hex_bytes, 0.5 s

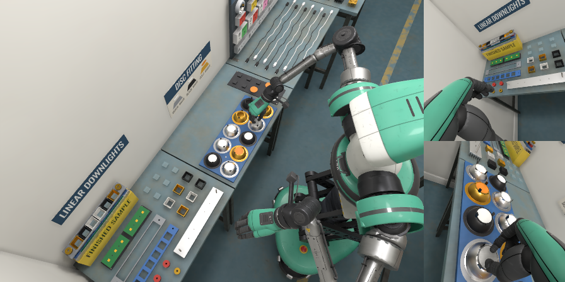R 143 1265 832, 1 100 1, -87 1 -49, 4, tips 15 34 124, 16 61 125, 6 44 71, -10 41 63, -21 39 57. L 81 932 228, 0 100 0, 100 0 -2, 96, tips 15 12 123, 21 -106 124, 4 -106 125, -13 -107 122, -28 -104 102. Base. Camera 1318, -6 87 49, 100 7 0

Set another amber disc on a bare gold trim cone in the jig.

56167B6638027FDA23B347FD71A80E7F38D080D8017FE8248017FF8167F9801810800800800800800800000800800800800800800800800800800800800800800800800800800
